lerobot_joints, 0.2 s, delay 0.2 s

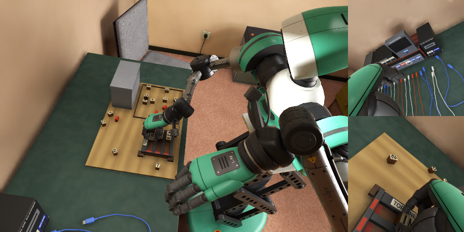R joints 42 40 -59 119 16 -94 77, 456 -119 50, 0 0 -100, 96 -29 0, 7, tips 15 32 124, 15 64 125, 7 45 63, -10 42 56, -22 41 51. L joints 104 69 -53 109 84 -104 37, 438 302 449, 0 0 -100, -100 0 0, 96, tips 15 12 123, 21 -106 124, 4 -106 125, -13 -107 122, -28 -104 102. Torso joints 283. Base. Camera 583 498 902, -21 -64 -74, -98 18 12
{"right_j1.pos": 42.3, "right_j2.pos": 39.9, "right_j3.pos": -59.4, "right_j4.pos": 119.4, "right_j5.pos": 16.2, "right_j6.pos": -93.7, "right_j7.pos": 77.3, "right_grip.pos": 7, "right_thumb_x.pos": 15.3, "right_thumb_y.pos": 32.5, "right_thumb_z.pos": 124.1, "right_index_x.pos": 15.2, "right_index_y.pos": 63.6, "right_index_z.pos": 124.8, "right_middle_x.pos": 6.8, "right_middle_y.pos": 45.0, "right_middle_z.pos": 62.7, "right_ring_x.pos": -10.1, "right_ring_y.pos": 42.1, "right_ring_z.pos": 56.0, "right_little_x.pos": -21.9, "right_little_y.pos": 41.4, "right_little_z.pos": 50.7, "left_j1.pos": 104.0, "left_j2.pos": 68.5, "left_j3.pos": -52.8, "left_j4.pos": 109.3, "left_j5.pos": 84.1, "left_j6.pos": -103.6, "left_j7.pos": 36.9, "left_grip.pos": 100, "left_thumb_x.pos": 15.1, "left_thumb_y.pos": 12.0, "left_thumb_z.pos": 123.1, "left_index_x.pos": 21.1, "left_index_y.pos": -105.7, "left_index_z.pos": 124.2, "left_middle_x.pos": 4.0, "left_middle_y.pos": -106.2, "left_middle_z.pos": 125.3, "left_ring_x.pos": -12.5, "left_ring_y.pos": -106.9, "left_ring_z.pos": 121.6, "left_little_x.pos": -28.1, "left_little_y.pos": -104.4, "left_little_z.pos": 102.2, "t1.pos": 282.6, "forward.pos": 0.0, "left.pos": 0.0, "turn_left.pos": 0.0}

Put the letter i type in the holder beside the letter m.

{"right_j1.pos": 42.2, "right_j2.pos": 39.9, "right_j3.pos": -59.5, "right_j4.pos": 119.3, "right_j5.pos": 16.1, "right_j6.pos": -93.5, "right_j7.pos": 77.3, "right_grip.pos": 8, "right_thumb_x.pos": 15.3, "right_thumb_y.pos": 31.2, "right_thumb_z.pos": 124.2, "right_index_x.pos": 15.2, "right_index_y.pos": 65.2, "right_index_z.pos": 124.7, "right_middle_x.pos": 6.8, "right_middle_y.pos": 44.5, "right_middle_z.pos": 63.0, "right_ring_x.pos": -10.2, "right_ring_y.pos": 42.3, "right_ring_z.pos": 55.9, "right_little_x.pos": -21.5, "right_little_y.pos": 41.5, "right_little_z.pos": 50.6, "left_j1.pos": 104.0, "left_j2.pos": 68.4, "left_j3.pos": -52.8, "left_j4.pos": 109.2, "left_j5.pos": 84.1, "left_j6.pos": -103.6, "left_j7.pos": 36.9, "left_grip.pos": 100, "left_thumb_x.pos": 15.1, "left_thumb_y.pos": 12.0, "left_thumb_z.pos": 123.1, "left_index_x.pos": 21.1, "left_index_y.pos": -105.7, "left_index_z.pos": 124.2, "left_middle_x.pos": 4.0, "left_middle_y.pos": -106.2, "left_middle_z.pos": 125.3, "left_ring_x.pos": -12.5, "left_ring_y.pos": -106.9, "left_ring_z.pos": 121.5, "left_little_x.pos": -28.1, "left_little_y.pos": -104.4, "left_little_z.pos": 102.2, "t1.pos": 282.6, "forward.pos": 0.2, "left.pos": 0.0, "turn_left.pos": 0.0}
